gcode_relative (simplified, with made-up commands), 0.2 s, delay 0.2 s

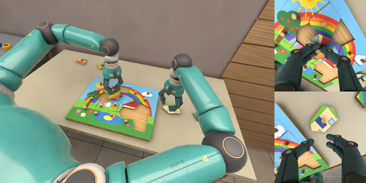R 568 -237 830, -1 -1 -100, -14 -99 1, 31, tips 0 -25 145, 12 23 147, -12 23 147. L 484 37 836, -1 0 -100, 90 -44 -1, 3, tips 0 9 146, 12 -8 147, -12 -12 147. Base. Camera 124 -325 1325, 61 37 -70, 57 -82 6

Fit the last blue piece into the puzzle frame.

T1 G91 G1 X25.3 Y-44.9 Z-0.1 A-0.4 B0.1 C-1.9 S30.7
T2 G91 G1 X4.8 Y-48.9 Z-0.5 A0.2 B0.2 C15.7 S0.2
